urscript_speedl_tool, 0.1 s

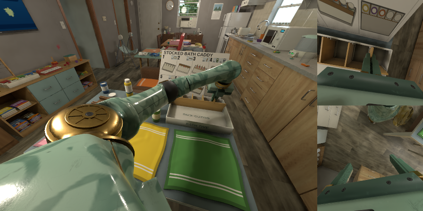R 399 195 -199, 0 100 0, -47 0 88, 110. L 321 372 537, 9 95 31, 97 -1 -25, 3. Base. Head 62 38. Camera 434, 0 61 79, 100 0 0

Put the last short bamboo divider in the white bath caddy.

speedl(in_tool([0.000, 0.000, 0.000, 0.00, 0.00, 0.00]), a=5) # right
rq_move(0) # right
speedl(in_tool([-0.003, 0.003, 0.011, 0.00, 0.00, 0.00]), a=5) # left
rq_move(255) # left
set_base([0.000, 0.000, 0.00])
set_head([0.00, 0.00])
